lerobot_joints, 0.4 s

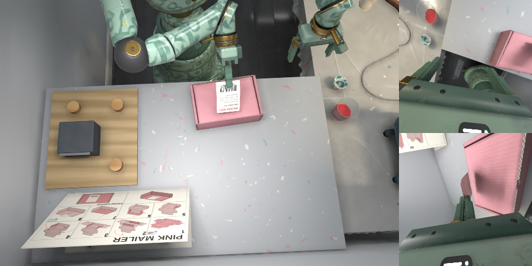R joints 85 24 -98 115 83 -135 -104, 497 -123 180, 68 -33 -66, -59 29 -75, 0. L joints 73 18 -52 77 108 -135 70, 572 128 215, 12 -6 -99, -43 -90 0, 110. Torso joints 378. Base. Camera 778 -416 1086, -21 13 -97, 57 82 -1
{"right_j1.pos": 84.6, "right_j2.pos": 23.6, "right_j3.pos": -98.3, "right_j4.pos": 115.3, "right_j5.pos": 83.1, "right_j6.pos": -135.3, "right_j7.pos": -104.1, "right_grip.pos": 0, "left_j1.pos": 73.2, "left_j2.pos": 18.0, "left_j3.pos": -51.7, "left_j4.pos": 77.3, "left_j5.pos": 107.8, "left_j6.pos": -134.5, "left_j7.pos": 69.9, "left_grip.pos": 100, "t1.pos": 378.4, "forward.pos": 0.0, "left.pos": 0.0, "turn_left.pos": 0.0}

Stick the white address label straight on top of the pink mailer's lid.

{"right_j1.pos": 80.3, "right_j2.pos": 22.2, "right_j3.pos": -101.7, "right_j4.pos": 113.3, "right_j5.pos": 76.0, "right_j6.pos": -134.0, "right_j7.pos": -102.5, "right_grip.pos": 0, "left_j1.pos": 73.2, "left_j2.pos": 18.1, "left_j3.pos": -51.7, "left_j4.pos": 77.4, "left_j5.pos": 107.8, "left_j6.pos": -134.5, "left_j7.pos": 69.8, "left_grip.pos": 100, "t1.pos": 378.4, "forward.pos": 0.1, "left.pos": -0.1, "turn_left.pos": 0.0}
